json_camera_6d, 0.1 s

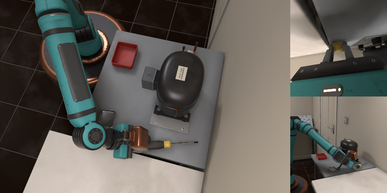R 2 177 840, 78 25 58, 3 -93 37, 30. Camera 864, -3 -37 -93
{"arm": {"position": [0.002, 0.177, 0.840], "rotation": [-0.629, 0.269, 0.729, 0.030, -0.929, 0.368], "gripper": 0.030}}

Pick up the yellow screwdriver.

{"arm": {"position": [0.002, 0.177, 0.840], "rotation": [-0.630, 0.266, 0.729, 0.030, -0.930, 0.366], "gripper": 0.048}}
